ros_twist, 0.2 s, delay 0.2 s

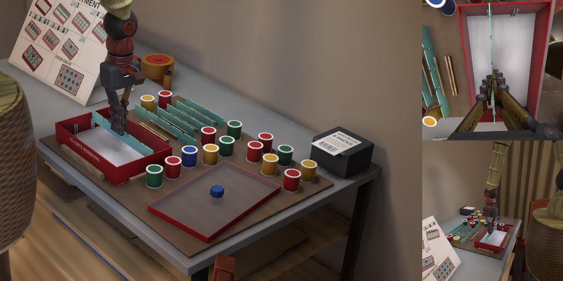R 444 -92 76, -1 0 -100, -99 14 1, 1. Base. Camera -626 -1236 913, 69 54 -49, 64 -76 7

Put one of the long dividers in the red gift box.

twist: {linear: {x: -0.002, y: -0.003, z: -0.047}, angular: {x: 0.01, y: 0.04, z: 0.00}}
gripper: {position: 0.017}
cmd_vel: {linear: {x: 0.000, y: 0.000}, angular: {z: 0.00}}
